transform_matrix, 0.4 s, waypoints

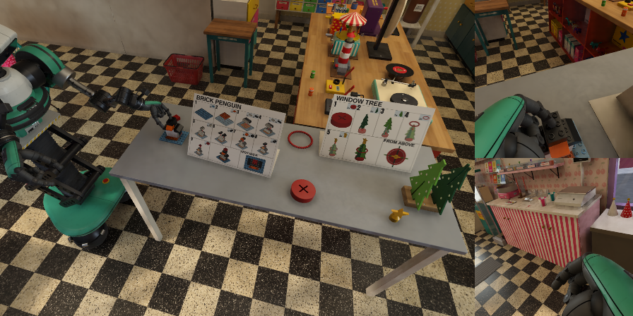R 610 -352 338, 68 24 -69, 34 -94 1, 30, tips 16 16 124, 15 78 125, 6 44 74, -10 40 66, -21 39 60. L 677 166 128, 52 -15 -84, -5 -99 15, 41, tips 15 -8 124, 17 -85 125, 7 -44 74, -10 -40 66, -22 -39 59. Base. Camera 1238 -652 929, -16 64 -75, 97 25 1
right matrix: 0.649 0.335 0.682 0.610 0.237 -0.942 0.237 -0.352 0.722 0.008 -0.691 0.338; gripper: 0.030; thumb: 0.016 0.016 0.124; index: 0.015 0.078 0.125; middle: 0.006 0.044 0.074; ring: -0.010 0.040 0.066; little: -0.021 0.039 0.060
left matrix: 0.852 -0.047 0.522 0.677 0.038 -0.988 -0.152 0.166 0.522 0.149 -0.840 0.128; gripper: 0.041; thumb: 0.015 -0.008 0.124; index: 0.017 -0.085 0.125; middle: 0.007 -0.044 0.074; ring: -0.010 -0.040 0.066; little: -0.022 -0.039 0.059
base: 0.000 0.000 0.000

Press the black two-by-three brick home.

right matrix: 0.652 0.335 0.680 0.613 0.238 -0.942 0.237 -0.351 0.720 0.007 -0.694 0.336; gripper: 0.029; ring: -0.009 0.040 0.065
left matrix: 0.864 -0.049 0.501 0.679 0.043 -0.984 -0.171 0.165 0.502 0.169 -0.848 0.126; index: 0.014 -0.086 0.125; ring: -0.010 -0.041 0.065
